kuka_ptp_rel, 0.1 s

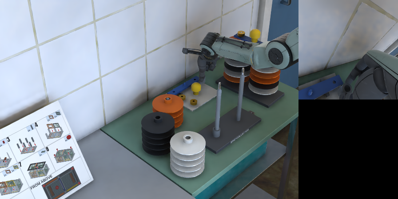R joints -8 34 44 -31 -54 67, 775 25 56, 7 7 -99, 72 -69 0, 10, tips 19 37 149, 20 79 150, 8 52 89, -14 49 79. Torso joints 794. Base. Camera -613 1113 1213, 70 -41 -59, -53 -85 -3

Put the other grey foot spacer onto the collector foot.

PTP_REL {A1 -0.13, A2 -1.61, A3 5.14, A4 1.55, A5 -2.54, A6 -3.24}
GRIP(0.0)
SET_thumb({thumb_x 0.0, thumb_y 1.7, thumb_z -0.6})
SET_index({index_x 0.1, index_y -1.5, index_z -0.1})
SET_middle({middle_x 0.0, middle_y 0.0, middle_z -1.0})
